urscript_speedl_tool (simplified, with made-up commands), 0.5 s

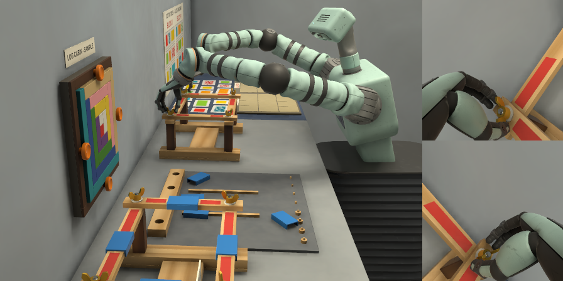R -111 448 1884, 1 100 1, -100 1 1, 31, tips 18 17 104, 18 61 106, 3 60 104. L -141 448 1587, 0 100 0, 95 0 -30, 29, tips 11 -18 104, 18 -58 105, 3 -62 105. Base. Camera 625, 0 33 94, 100 0 0

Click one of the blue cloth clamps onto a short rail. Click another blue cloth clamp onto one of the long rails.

right: speedl(in_tool([-0.005, -0.002, -0.011, -0.01, 0.01, -0.64]), a=5)
right: rq_move(153)
right: set_thumb([-0.018, -0.004, 0.001])
right: set_index([0.000, 0.000, 0.000])
right: set_middle([0.002, 0.002, 0.002])
left: speedl(in_tool([0.004, 0.002, -0.010, 0.01, -0.01, -0.77]), a=5)
left: rq_move(148)
left: set_thumb([0.033, 0.003, 0.007])
left: set_index([-0.005, -0.005, 0.003])
left: set_middle([0.000, 0.000, 0.000])
set_base([0.000, 0.000, 0.000])
